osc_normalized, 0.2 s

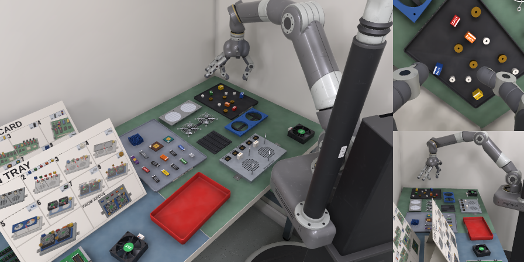R 718 80 167, -2 3 -100, 35 94 2, 59, tips 0 -49 176, 30 125 157, 0 33 178, -30 125 157. Base. Camera -482 576 885, 75 -19 -63, -27 -96 -3

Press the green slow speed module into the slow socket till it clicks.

[0.085, 0.054, -0.058, 0.013, 0.010, -0.271, 0.43, 0.000, 0.041, 0.000, 0.000, 0.000, 0.000, 0.000, 0.000, 0.000, 0.000, 0.000, 0.000, 0.000, 0.000, 0.000]
